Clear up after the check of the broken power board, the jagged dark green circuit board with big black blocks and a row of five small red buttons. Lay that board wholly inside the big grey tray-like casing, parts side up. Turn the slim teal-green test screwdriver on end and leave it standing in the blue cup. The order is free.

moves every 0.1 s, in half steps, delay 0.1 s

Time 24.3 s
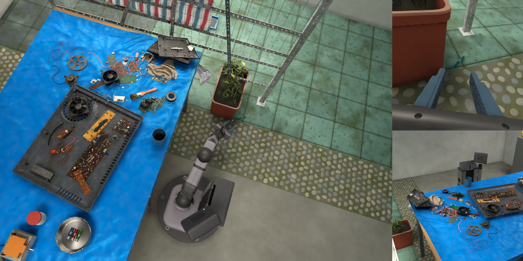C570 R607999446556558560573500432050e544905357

R500538500e500538500
R500532500e498536499
R499526498e496532495
R500518500e497522497
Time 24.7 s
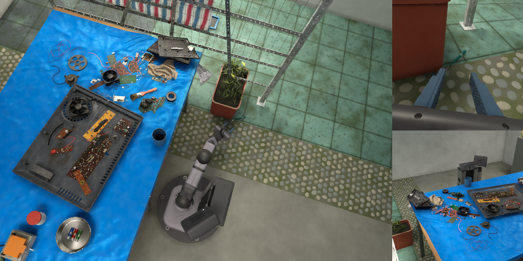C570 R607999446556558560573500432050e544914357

R500510500
hold
hold
hold
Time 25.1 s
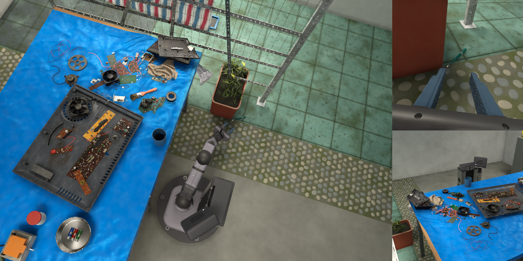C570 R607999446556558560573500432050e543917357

hold
R507510510501500498484
R515520523503498497469
R526536540505496496500
R536546554507494494500
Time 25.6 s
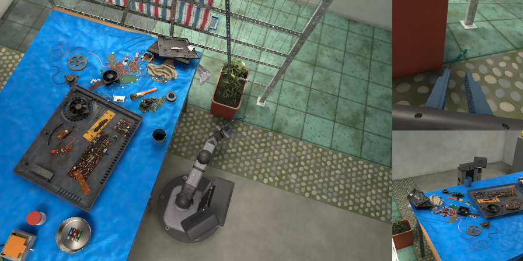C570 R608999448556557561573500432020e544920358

R540554559509492493500
R537548558510492493500
R530538548509494493500
R522526533507494494500
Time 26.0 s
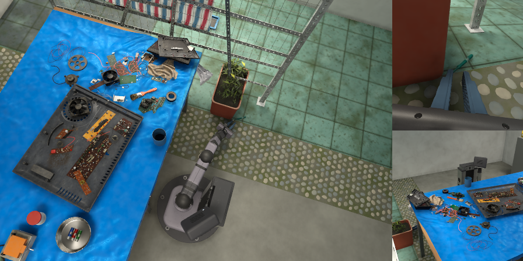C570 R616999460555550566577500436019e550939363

R514516521
R508510512
hold
hold
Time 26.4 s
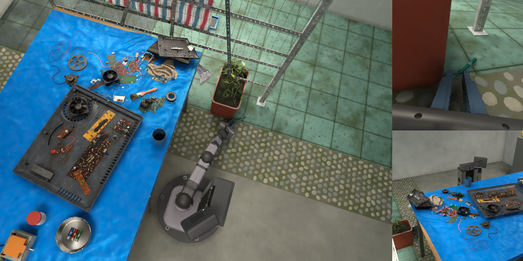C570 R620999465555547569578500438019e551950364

hold
R502506508
R506512515
R509518518
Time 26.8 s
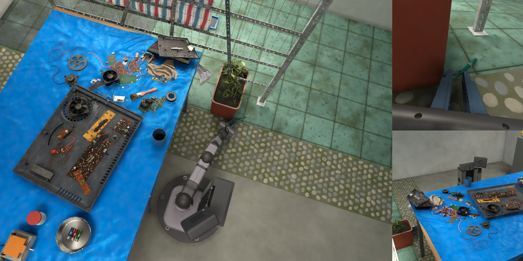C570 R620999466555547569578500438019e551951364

R514518521501498498500
R513518517
R510514512500500500500
R505506509
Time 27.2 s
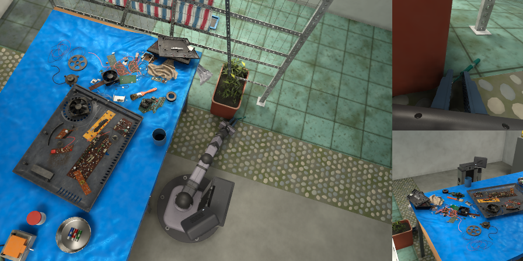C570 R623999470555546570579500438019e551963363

R502504506
hold
hold
hold
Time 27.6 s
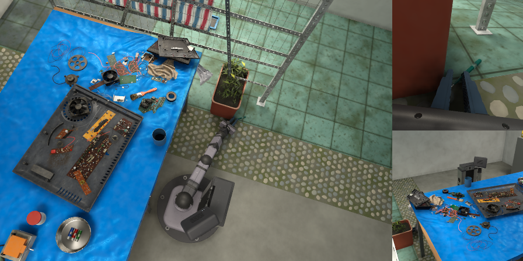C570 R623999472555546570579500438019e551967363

R501502498500500500495
hold
R501502498500500500495
hold
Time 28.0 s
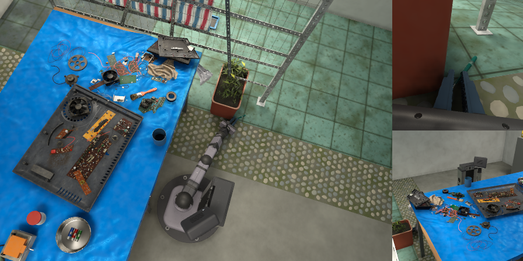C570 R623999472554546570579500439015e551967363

R501502498500500500497
hold
R500502500500500500497
hold
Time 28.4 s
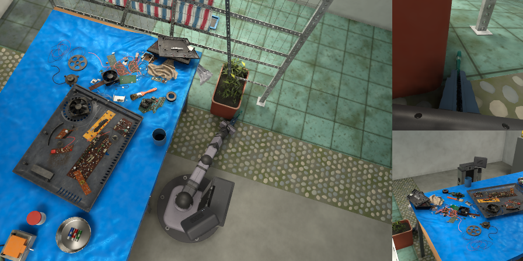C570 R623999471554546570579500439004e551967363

R499502498
R499502498498500501504
R496500495
R493496491
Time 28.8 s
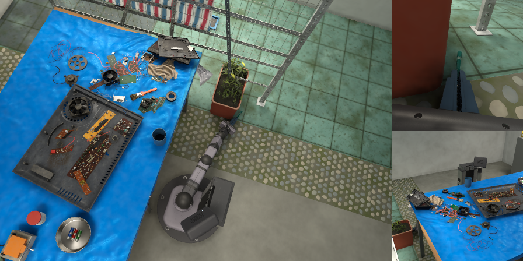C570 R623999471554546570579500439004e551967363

R490494488
R488488487
R488486487
R488488487
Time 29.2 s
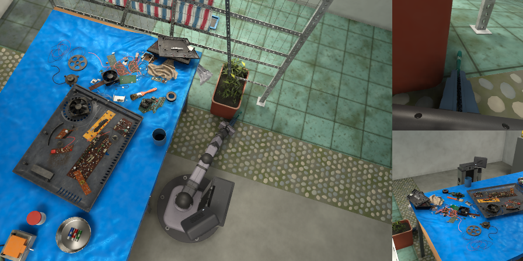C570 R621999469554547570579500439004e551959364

R490492488
R493494491
R496496495
hold
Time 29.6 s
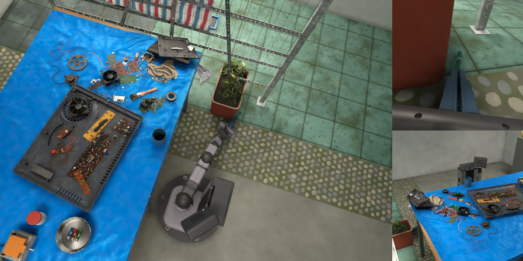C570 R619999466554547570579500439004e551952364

hold
hold
R495500495502502499500
R488500489502504499500
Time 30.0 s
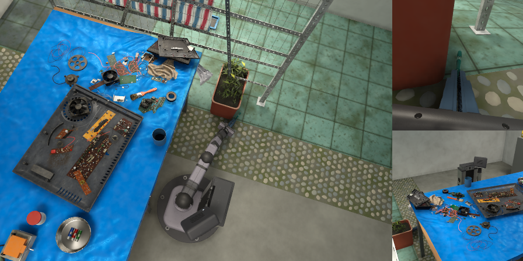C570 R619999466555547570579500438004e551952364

R480500481500508500500
R471500471500512500500
R461500459500516500500
R453502451498520501500
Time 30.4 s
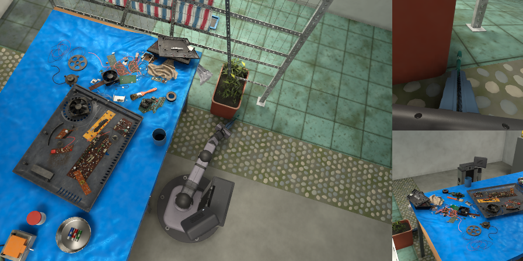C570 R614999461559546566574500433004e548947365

R449500446498522501500
R447500444500522500500
R447502444500520500500
R447502444499520498500
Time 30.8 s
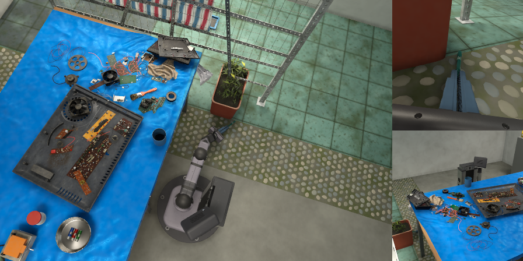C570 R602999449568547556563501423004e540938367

R447500446499522498500
R447500446500522500500
R445500445498520501500
R445502445498520501500
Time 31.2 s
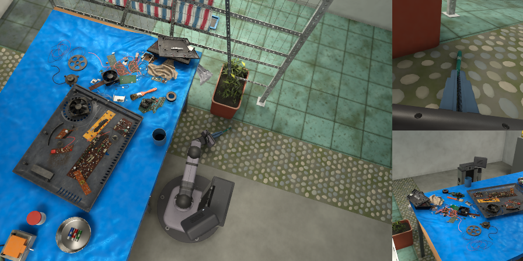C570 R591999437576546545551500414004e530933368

R447502446500520500500
R447502444500520500500
R445500445500518500500
R445500447500518500500
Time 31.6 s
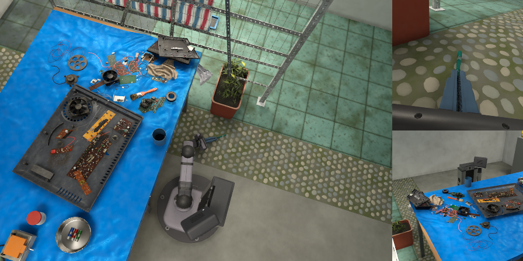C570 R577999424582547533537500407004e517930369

R447500446500518500500
R447500446500516500500
R451502452500514500500
R459506460500512500500
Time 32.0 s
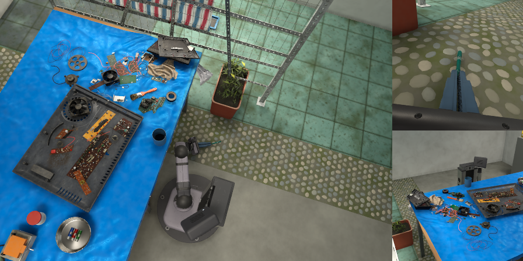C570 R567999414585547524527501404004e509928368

R471512473500508500500
R483516484
R494512493
R498508499
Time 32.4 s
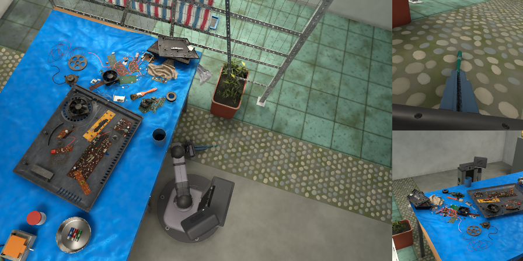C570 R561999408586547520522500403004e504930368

hold
R500502500500500500516
hold
hold
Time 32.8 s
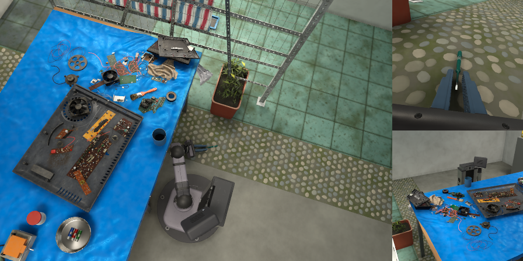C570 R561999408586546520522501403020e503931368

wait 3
R500490500
R501478502498500501500
R501454504492492502500
R500434506485480504500
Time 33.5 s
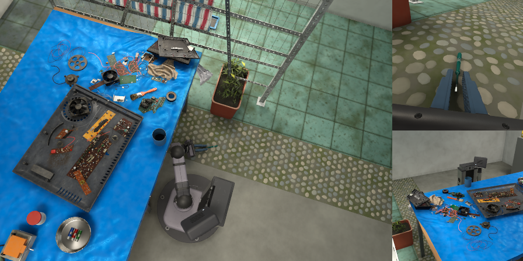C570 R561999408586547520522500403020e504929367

R499430511477470507500
R501440510471462508500
R504452513471458508500
R503462518471456506500
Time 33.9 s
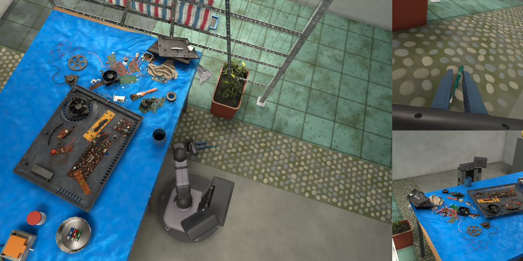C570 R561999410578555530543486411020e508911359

R504472522473454506500
R506480521474454505500
R508486521474454505500
R509488523476454503506
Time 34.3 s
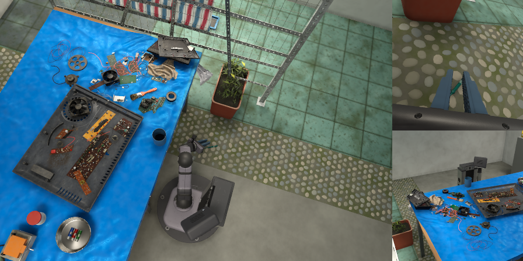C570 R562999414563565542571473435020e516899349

R510490522478452502500
R510494522477452500500
R510496520479452500500
R509496518483454499505
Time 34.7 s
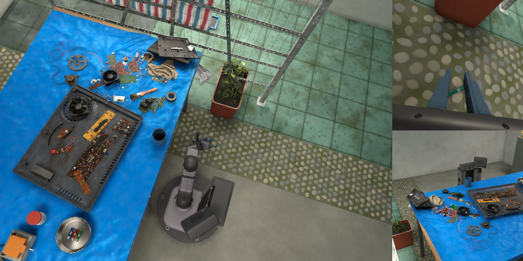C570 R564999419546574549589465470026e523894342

R509498516485458500500
R508500514487462499500
R510500512487464499500
R509500510489466499506
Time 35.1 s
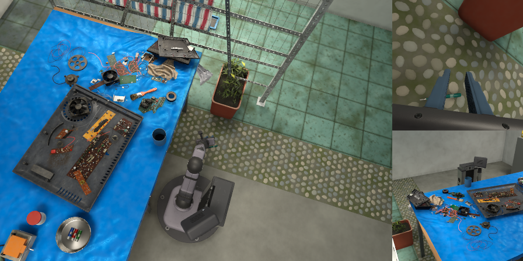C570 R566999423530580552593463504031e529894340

R505500509494472500500
R504500505494480500500
R505500505494482500500
R504500505494482500500
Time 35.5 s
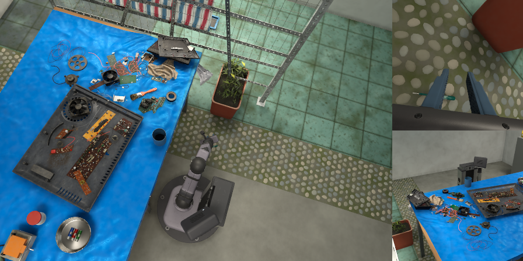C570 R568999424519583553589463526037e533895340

R505502505493476498500
R508504506491466498505
R511506503487458499500
R511508501487452499500
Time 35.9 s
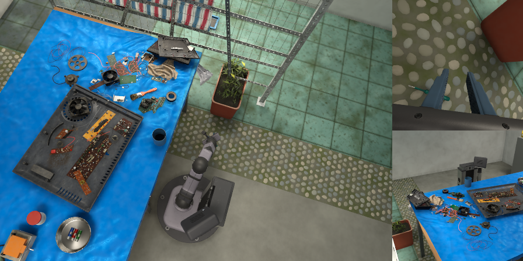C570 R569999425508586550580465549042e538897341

R512510499487450499500
R513512496485450500500
R514514492483448499500
R513516488483448499508
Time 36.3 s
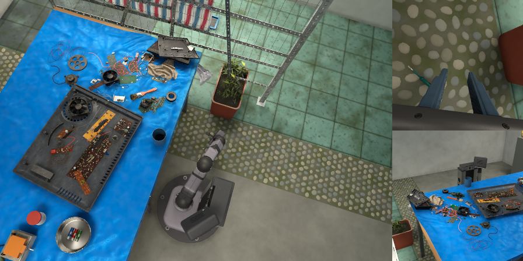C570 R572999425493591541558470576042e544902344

R514518484483450499500
R515520479483452499500
R518522476481450499500
R519526472479450500500
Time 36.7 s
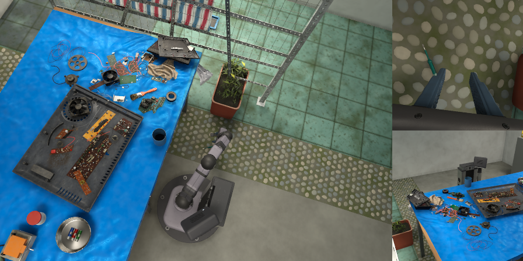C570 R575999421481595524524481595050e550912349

R518530470479454500500
R517532472481458499500
R514526477485466500500
R510518483492478500500
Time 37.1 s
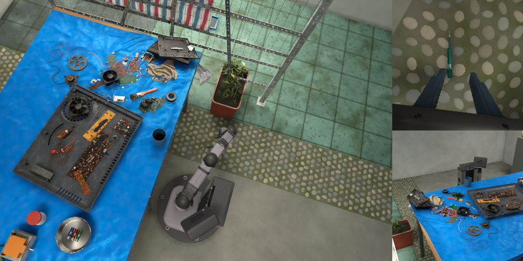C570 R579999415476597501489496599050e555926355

R505508490496490501500
R501502498498496501500
hold
hold
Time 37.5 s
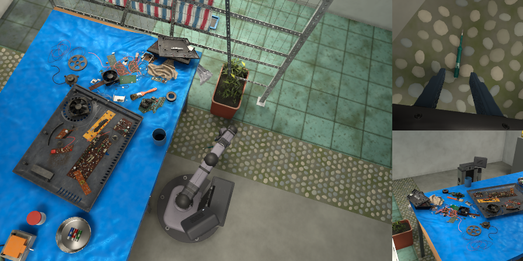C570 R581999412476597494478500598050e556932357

R502514499500502500495
R501528498
R497538497501502498495
R495542497
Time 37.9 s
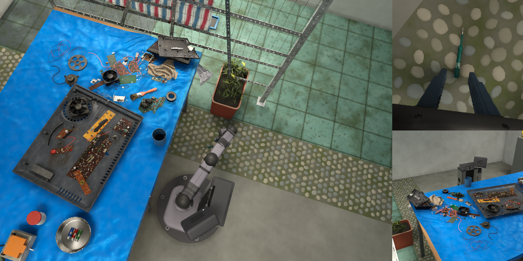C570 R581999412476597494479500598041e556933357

R493538498500500500495
R494530500
R496518501500500500495
R498508501
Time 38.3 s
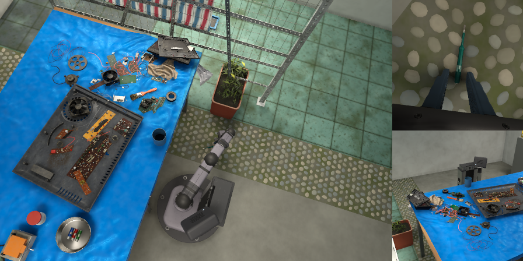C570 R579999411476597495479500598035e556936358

R498504501500500500495
hold
R499502498
hold
R499502498500500500495
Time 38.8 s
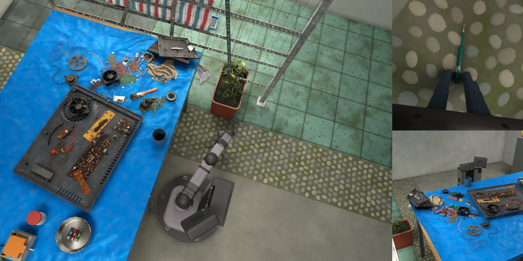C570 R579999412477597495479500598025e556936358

hold
R498502501500500500495
hold
R498502501500500500495
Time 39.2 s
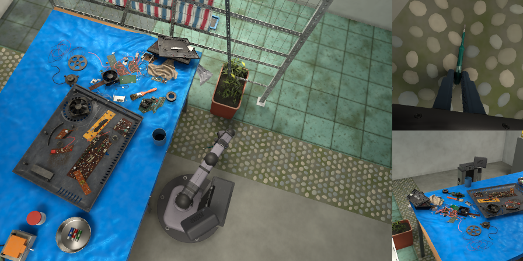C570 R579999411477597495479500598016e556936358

hold
R500502500500500500496
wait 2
R500498500
R500492500
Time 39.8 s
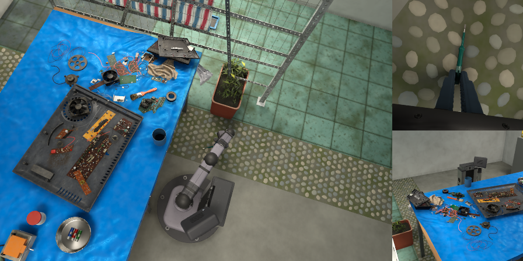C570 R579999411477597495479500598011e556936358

R500476500
R500464500
R500462500
R500472500
